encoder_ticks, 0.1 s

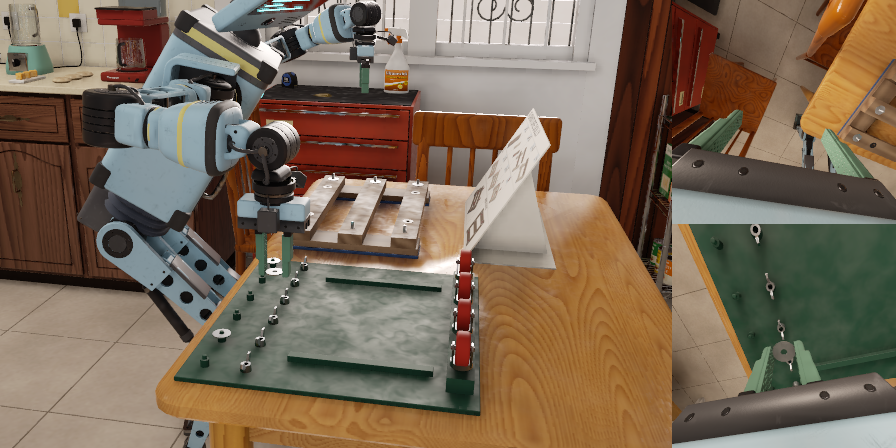R joints 111 116 -83 99 94 -86 -96, 241 -685 872, 0 -1 -100, 98 -20 0, 29. L joints 140 69 -84 109 104 -109 43, 449 377 1020, 0 0 -100, 0 -100 0, 110. Torso joints 339. Base. Camera 311 -1791 1338, 3 94 -33, 100 -2 2
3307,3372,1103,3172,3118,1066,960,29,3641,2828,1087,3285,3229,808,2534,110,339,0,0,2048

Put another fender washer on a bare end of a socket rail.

3304,3330,1117,3260,3113,1062,1089,23,3640,2829,1087,3285,3228,810,2533,110,340,0,0,2048
